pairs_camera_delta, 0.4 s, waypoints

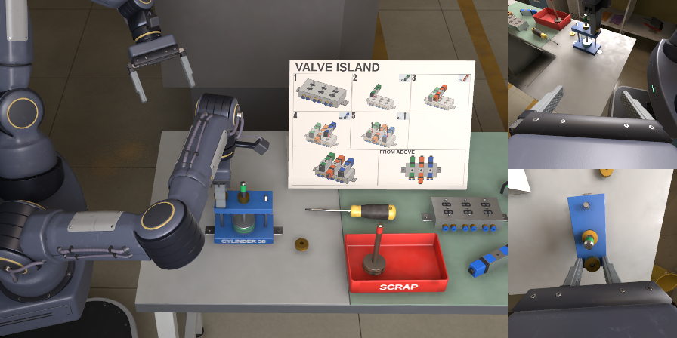R -69 54 1593, 0 74 68, -2 68 -74, 37. L -204 -187 1762, 35 94 -5, -91 33 -26, 110. Base. Camera 2037, 0 -73 -68

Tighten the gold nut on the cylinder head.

R: position x=-1 y=+0 z=+1 rotation rx=-0.1 ry=-17.9 rz=-16.4 grip=-34 | L: position x=+0 y=+0 z=+0 rotation rx=+0.0 ry=+0.1 rz=+0.0 | base forward=+0 left=+0 turn_left=+0.0
